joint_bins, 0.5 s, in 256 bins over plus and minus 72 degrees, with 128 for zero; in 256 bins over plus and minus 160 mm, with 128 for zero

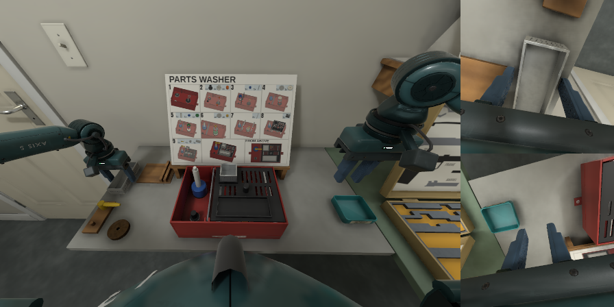R joints 116 69 -100 127 106 -96 59, 341 -270 202, 1 -1 -100, 1 100 -1, 29. L joints 97 63 -115 88 -86 71 -155, 477 401 24, 1 0 -100, -2 100 0, 66. Torso joints 363. Base. Head 0 42. Camera 113 0 478, 74 0 -67, 0 -100 0

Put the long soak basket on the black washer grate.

128 128 128 128 128 128 128 67 128 128 128 128 129 128 128 60 128 128 128 128 128 128
